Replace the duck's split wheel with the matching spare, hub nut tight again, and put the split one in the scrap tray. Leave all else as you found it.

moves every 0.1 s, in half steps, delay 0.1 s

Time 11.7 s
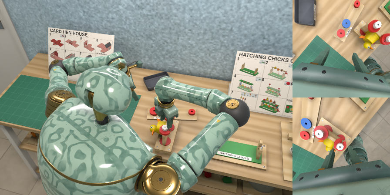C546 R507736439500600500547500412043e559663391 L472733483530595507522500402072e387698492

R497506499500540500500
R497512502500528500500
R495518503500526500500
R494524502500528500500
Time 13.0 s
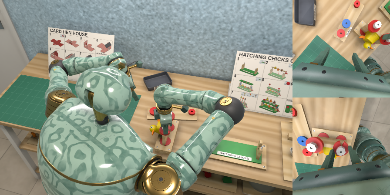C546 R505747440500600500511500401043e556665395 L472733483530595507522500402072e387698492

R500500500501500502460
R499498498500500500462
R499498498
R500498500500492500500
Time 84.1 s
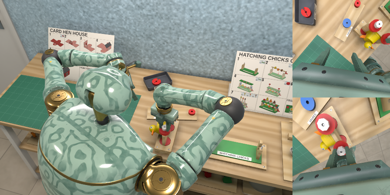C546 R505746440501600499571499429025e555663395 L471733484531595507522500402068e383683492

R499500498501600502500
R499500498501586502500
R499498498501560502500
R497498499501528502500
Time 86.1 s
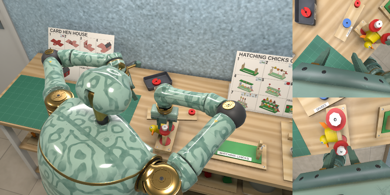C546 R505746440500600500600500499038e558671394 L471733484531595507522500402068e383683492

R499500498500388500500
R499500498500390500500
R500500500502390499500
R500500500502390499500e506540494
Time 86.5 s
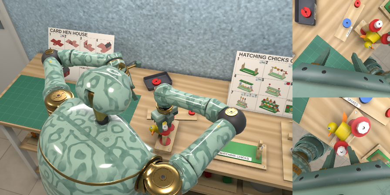C546 R505746440500600500567500574038e559679393 L471733484531595507522500402068e383683492

R499500498500390500500
R499500498500390500500
R500498500499388498500
R500498500501390497500e499538498
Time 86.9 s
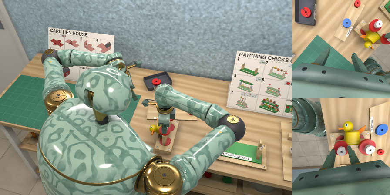C546 R505746440499600500501500600038e560685392 L471733484531595507522500402068e383683492

R499500498500390500500
R499500498500390500500
R500500500500390500500
R499500498500390500500
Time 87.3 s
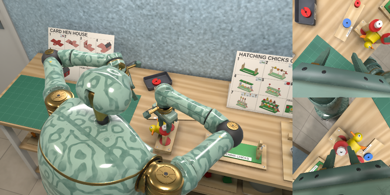C546 R505746440500600500420500560038e559695392 L471733484531595507522500402068e383683492

R500500500500392500500e492538495
R500500500502406499500
R499500498502426499500
R499498498500458500500
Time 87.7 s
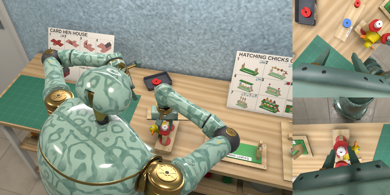C546 R505746440500600500400500494038e558701391 L471733484531595507522500402068e383683492

R500500500500486500500
R500500500500498500500
hold
R500498500500500500462
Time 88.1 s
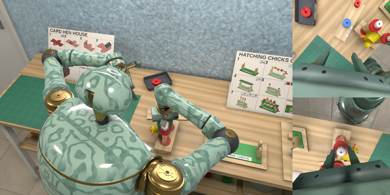C546 R505746440500600500401500487038e557702391 L471733484531595507522500402068e383683492

hold
hold
hold
R499498498500506500500
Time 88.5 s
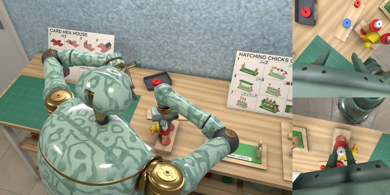C546 R505746440500600500401500487025e557702391 L471733484531595507522500402068e383683492

R499498498500530500500
R499498498500560500500
R499498498500586500500e506476501
R499498498500602500500
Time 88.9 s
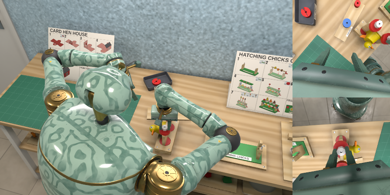C546 R505746440500600500404500528025e558698391 L471733484531595507522500402068e383683492

R499498498500608500500
R499498498500610500500
R499498498500612500500e505468504
R499498498500612500500
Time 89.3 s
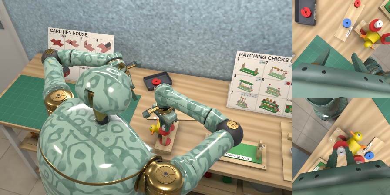C546 R505746440500600500456500590025e560690392 L471733484531595507522500402068e383683492

R499498498501610502500
R499498498501610502500
R499498498500610500500
R497498499500610500500
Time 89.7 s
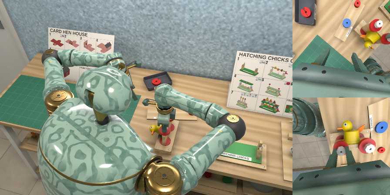C546 R505746440500600500536500593025e560682393 L471733484531595507522500402068e383683492

R497498499501612502500e497470502
R499498498501612502500
R499498498501610502500
R499498498501610502500
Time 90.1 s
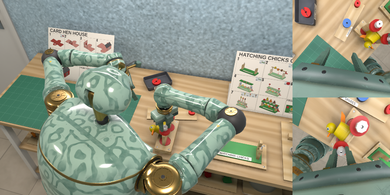C546 R505746440500600500593500536025e559675393 L471733484531595507522500402068e383683492

R497498499501610502500
R497498499501610502500
R497498499501612502500
R499498498501612502500e489468502
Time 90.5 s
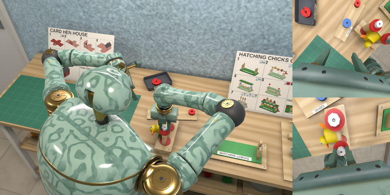C546 R505746440500600500589500455025e556666395 L471733484531595507522500402068e383683492

R499498498501610502500
R497498499501608502500
R497498499501594502500
R497498499501574502500
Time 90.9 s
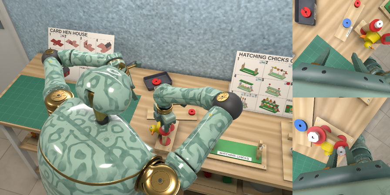C546 R505746440500600500531500405025e553659395 L471733484531595507522500402068e383683492

R499498498501542502500
R500498500501516502500
hold
hold
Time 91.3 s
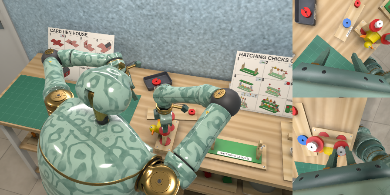C546 R505746440500600500512500401025e552657396 L471733484531595507522500402068e383683492

R497498499500498500513
hold
hold
hold
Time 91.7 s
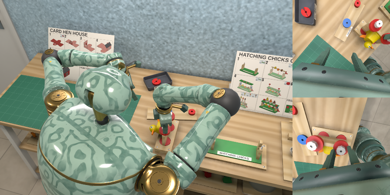C546 R505746440500600500513500401038e551657396 L471733484531595507522500402068e383683492

R502500499500496500500
R502500499500470500500
R500500500500440500500
R499500498500416500500
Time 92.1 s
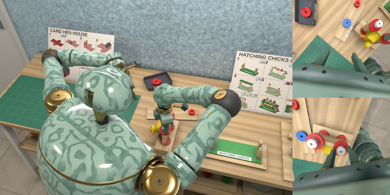C546 R505746440500600500535500406038e553659395 L471733484531595507522500402068e383683492

R500498500500398500500
R500498500500390500500
R500500500500390500500
R499500498500390500500
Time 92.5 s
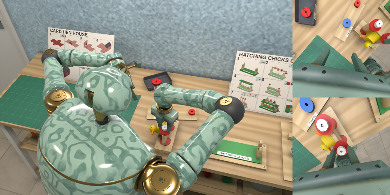C546 R505746440500600500587500450038e556665395 L471733484531595507522500402068e383683492

R499500498500390500500
R500500500502390499500e511544495
R500500500502388499500
R501500497499388498500
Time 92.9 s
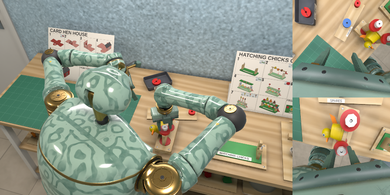C546 R505746440500600500591500541038e559676393 L471733484531595507522500402068e383683492

R501500497499390498500
R499500498500390500500
R500500500500390500500
R500500500500390500500
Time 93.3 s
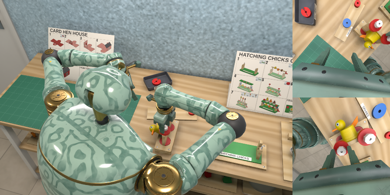C546 R505746440500600500531500595038e560683392 L471733484531595507522500402068e383683492

R500498500500390500500e501540497
R499498498502390499500
R499500498502390499500
R500500500500390500500
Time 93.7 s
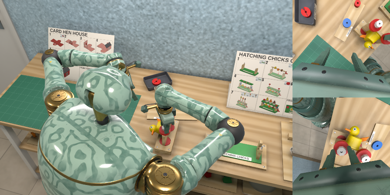C546 R505746440500600500451500587038e560691392 L471733484531595507522500402068e383683492

R499500498500390500500
R499500498500388500500e492540495
R500500500502392499500
R500500500502406499500
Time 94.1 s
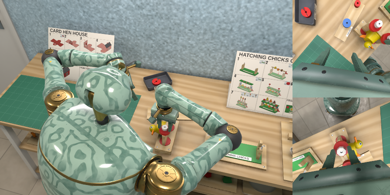C546 R505746440499600500403499523038e558699391 L471733484531595507522500402068e383683492

R499500498499424498500
R499500498500458500500
R500500500500486500500
hold
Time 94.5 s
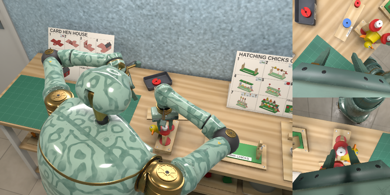C546 R505746440500600500401500487038e558702391 L471733484531595507522500402068e383683492

hold
R499498498500502500462
hold
hold
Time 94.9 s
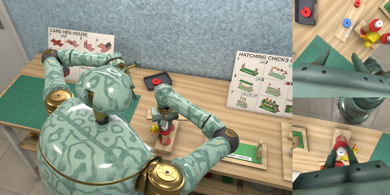C546 R505746440500600500401500488025e558702391 L471733484531595507522500402068e383683492

R500500500
R500500500500504500500
R500500500502530499500
R500500500502560499500e504486502
R500500500500586500500
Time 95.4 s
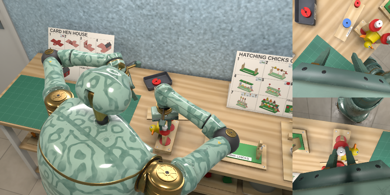C546 R505746440500600500400500503025e558700391 L471733484531595507522500402068e383683492

R500500500500602500500
R500500500500608500500e507468503
R499500498500610500500
R499500498500612500500
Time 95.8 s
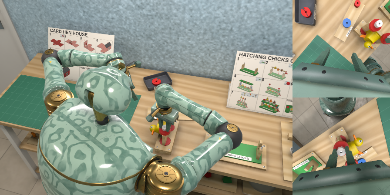C546 R505746440500600500430500571025e560693392 L471733484531595507522500402068e383683492

R499500498500612500500
R499500498500610500500e500468504
R499500498500610500500
R499500498500610500500
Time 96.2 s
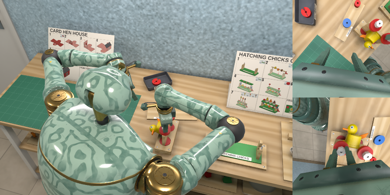C546 R505746440500600500506500600025e560685393 L471733484531595507522500402068e383683492

R499500498500612500500
R499500498500610500500e497470502
R499500498500610500500
R499500498501610502500
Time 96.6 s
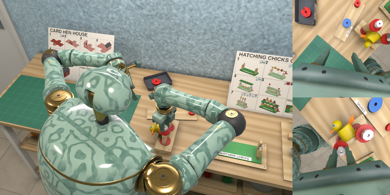C546 R505746440500600500578500563025e559677393 L471733484531595507522500402068e383683492

R499500498499610503500
R499500498499610503500
R499500498500612500500
R498500497500612500500
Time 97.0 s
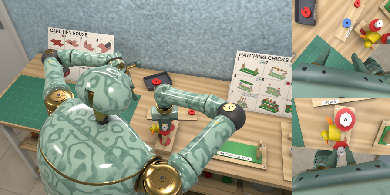C546 R505746440500600500599500485025e557668394 L471733484531595507522500402068e383683492

R498500497501610502500
R499500498501610502500
R497500499499608503500e486472504
R497500499501594502500
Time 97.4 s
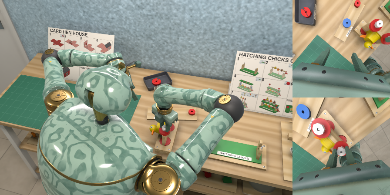C546 R505746440500600500555500417025e554661395 L471733484531595507522500402068e383683492

R497500499501576502500
R497500499501546502500
R499500498500520500500
hold
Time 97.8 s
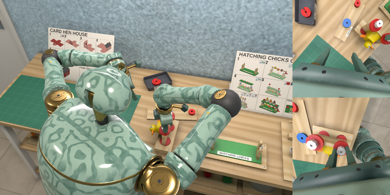C546 R505746440500600500514500401027e552657396 L471733484531595507522500402068e383683492

hold
R502500499500504500519
hold
R500498500
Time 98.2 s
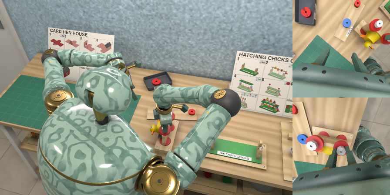C546 R505747440500600500513500401045e552657395 L471733484531595507522500402068e383683492

hold
R499496498500500500500
R499480498
R504460499500500500505
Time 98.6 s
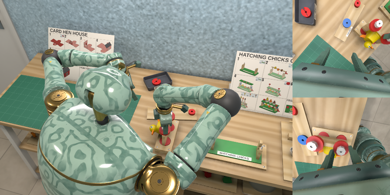C546 R505746440500600500512500401045e552656395 L471733484531595507522500402068e383683492

R523448499508500497500
R547446498516500495509
R571452499523500492500
R584460500528500491507
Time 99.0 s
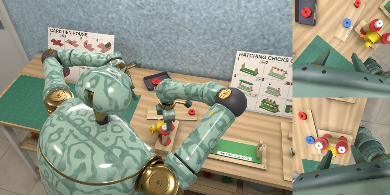C546 R512735440502600508512508401059e557649385 L471733484531595507522500402068e383683492

R585464499528500491500
R577468498525500491504
R561474499521500491500
R542482499515500493500
